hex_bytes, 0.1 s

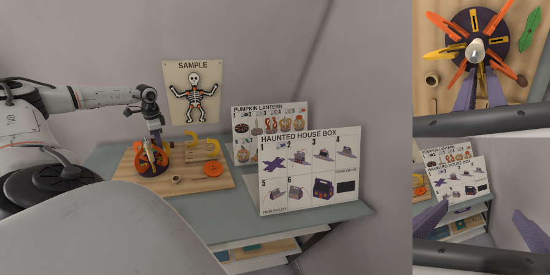R 416 24 -184, 20 57 80, 94 12 -32, 128. L -222 425 508, 0 100 0, -42 0 91, 18. Base. Head 47 36. Camera 536, 0 58 81, 100 0 0

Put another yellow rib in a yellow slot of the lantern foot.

800800800800800800000800800800800800800DCC800800800800800
